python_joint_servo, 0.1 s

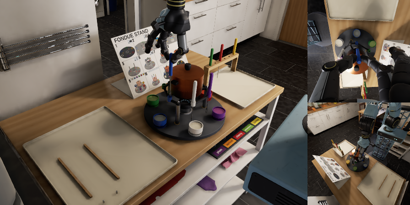R joints 30 20 27 118 -13 42 12, 619 -69 310, 6 -1 -100, 99 -12 6, 7, tips 0 -16 175, 30 95 176, 0 14 177, -30 103 174. Torso joints 644. Camera 71 637 727, 55 -61 -57, -74 -67 0
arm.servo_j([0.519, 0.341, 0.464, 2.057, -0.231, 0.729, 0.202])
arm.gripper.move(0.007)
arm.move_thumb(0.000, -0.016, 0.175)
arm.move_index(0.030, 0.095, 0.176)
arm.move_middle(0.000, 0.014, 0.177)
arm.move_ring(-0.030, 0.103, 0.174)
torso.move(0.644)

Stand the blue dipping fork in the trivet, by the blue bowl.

arm.servo_j([0.507, 0.363, 0.452, 2.066, -0.247, 0.700, 0.216])
arm.gripper.move(0.000)
arm.move_thumb(0.000, 0.004, 0.166)
arm.move_middle(0.000, -0.017, 0.161)
arm.move_ring(-0.030, 0.108, 0.170)
